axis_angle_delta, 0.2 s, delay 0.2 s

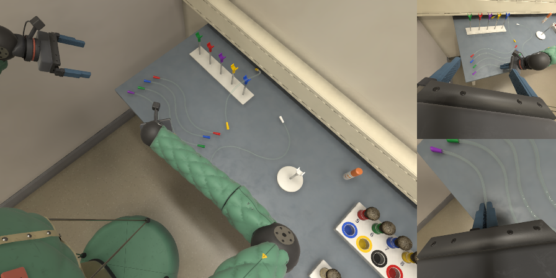R 564 279 16, 29 48 -83, 86 -51 0, 4. L 483 471 314, 71 -32 -63, -42 -91 -1, 110. Camera 423 -176 1006, 23 25 -94, 74 -67 0

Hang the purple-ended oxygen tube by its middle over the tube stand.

right position: 0.1 -0.1 4.6; rotation: -0.78 -0.50 -0.37 0.1; gripper: 0.0
left position: 0.0 0.0 0.0; rotation: 0.67 -0.73 -0.11 0.1
